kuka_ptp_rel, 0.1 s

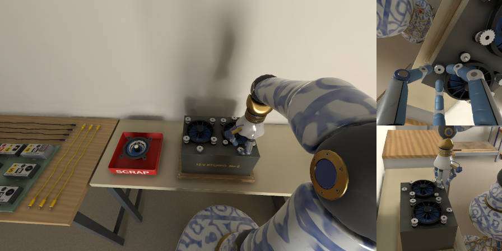R joints 5 -2 0 119 0 63 -5, 391 -28 218, 0 0 -100, 100 0 0, 33, tips 0 -24 147, 21 13 147, -21 12 147. Torso joints 487. Base. Camera 20 155 711, 69 4 -73, 5 -100 0

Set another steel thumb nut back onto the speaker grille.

PTP_REL {A1 -0.01, A2 0.17, A3 0.00, A4 0.31, A5 0.00, A6 -0.48, A7 0.01}
GRIP(32.6)
